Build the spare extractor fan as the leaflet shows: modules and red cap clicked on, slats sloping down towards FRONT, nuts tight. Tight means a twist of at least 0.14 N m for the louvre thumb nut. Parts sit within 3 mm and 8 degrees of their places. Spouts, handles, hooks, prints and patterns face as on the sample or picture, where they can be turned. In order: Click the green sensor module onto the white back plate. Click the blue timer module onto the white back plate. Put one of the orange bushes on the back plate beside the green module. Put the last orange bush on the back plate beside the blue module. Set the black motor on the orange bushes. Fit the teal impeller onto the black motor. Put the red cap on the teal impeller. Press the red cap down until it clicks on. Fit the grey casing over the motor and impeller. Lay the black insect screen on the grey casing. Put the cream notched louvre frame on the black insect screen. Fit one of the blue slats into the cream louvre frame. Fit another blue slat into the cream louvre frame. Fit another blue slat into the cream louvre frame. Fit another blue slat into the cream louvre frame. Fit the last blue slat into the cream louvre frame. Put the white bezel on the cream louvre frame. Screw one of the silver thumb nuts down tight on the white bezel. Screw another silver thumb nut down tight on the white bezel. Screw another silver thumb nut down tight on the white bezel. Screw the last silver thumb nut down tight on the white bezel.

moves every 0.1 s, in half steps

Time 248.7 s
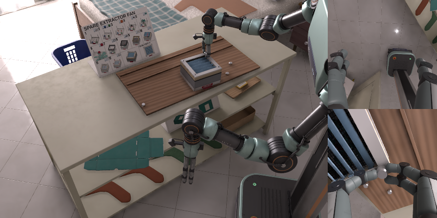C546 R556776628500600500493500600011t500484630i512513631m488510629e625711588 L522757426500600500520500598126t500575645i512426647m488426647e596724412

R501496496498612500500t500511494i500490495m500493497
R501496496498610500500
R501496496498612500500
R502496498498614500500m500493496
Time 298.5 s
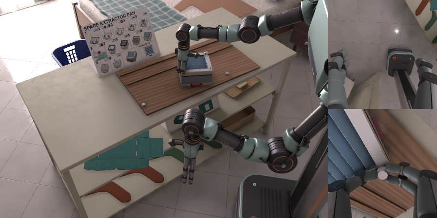C546 R522776591500600500468500405011t500485629i512513631m488512630e595698565 L522757426500600500520500598126t500575645i512426647m488426647e596724412

R504496501500610502500
R506496501500610500500
R506496501500610500500t500516489m500487493
R506496501502612500500
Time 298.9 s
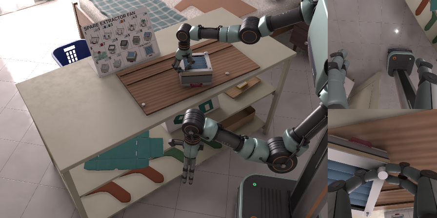C546 R522776591499600500405499469011t500485629i512514631m488513630e596699565 L522757426500600500520500598126t500575645i512426647m488426647e596724412

R506496501502612500500
R506496501500610500500
R506496501500610500500
R508496500500612500500
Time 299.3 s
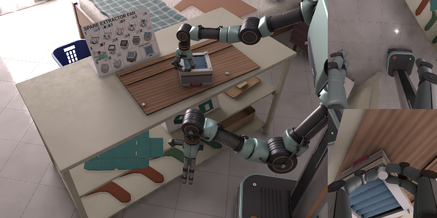C546 R522776592500600501413499549011t500485629i512514631m488513630e596700565 L522757426500600500520500598126t500575645i512426647m488426647e596724412

R508496498500612500500
R507496496498610500500
R505496497498614500500
R505496497500612500500
